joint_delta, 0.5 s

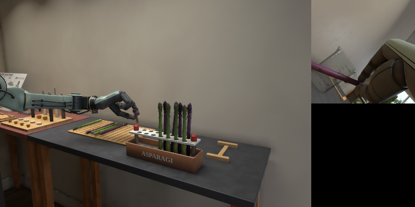R joints 37 -5 84 85 63 -98, 308 -452 130, -33 -75 -57, 17 -64 75, 0, tips 18 44 148, 22 68 150, 8 54 78, -14 51 69. Torso joints 771. Base. Camera -639 -500 354, 98 -5 -18, -5 -100 0

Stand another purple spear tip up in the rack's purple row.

R651445497177315648500t501507498i501493498m500500500r500500500 B500500500
